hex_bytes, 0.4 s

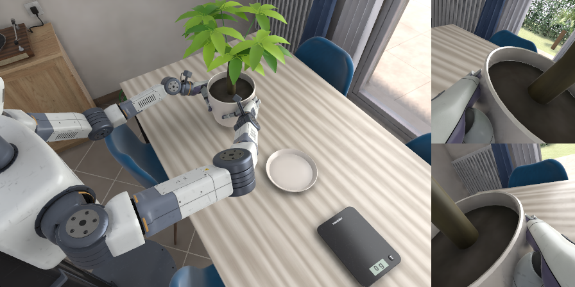R 44 850 823, -53 55 65, 79 2 62, 96, tips 9 -34 108, 15 132 105, 2 127 112, -13 121 113, -28 117 92. L -22 850 874, 74 55 -39, -45 -2 -89, 96, tips 11 34 109, 16 -134 103, 2 -130 110, -13 -123 111, -28 -118 92. Base. Camera 979, -4 80 60, 100 5 0

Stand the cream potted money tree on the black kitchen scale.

8008037F78008008000008008008008008008008008008008008008008008008008077FE8038008008000008008008008008008008008008008008008008008008007F37DF7F7
